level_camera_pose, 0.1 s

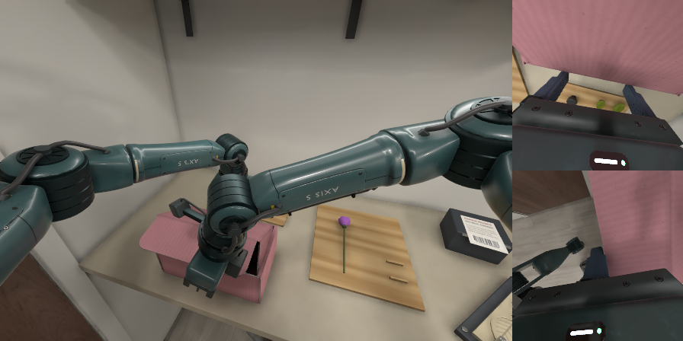R -88 390 234, -27 96 9, 31 0 95, 0. L -50 440 462, 3 100 9, -95 0 31, 100. Base. Camera 549, 0 54 84, 100 0 0
R478598309473596509531500595000 L487610366503600509405500531100 B500500500

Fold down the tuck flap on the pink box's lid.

R480601314474596514531495595000 L487611365502600508405500531100
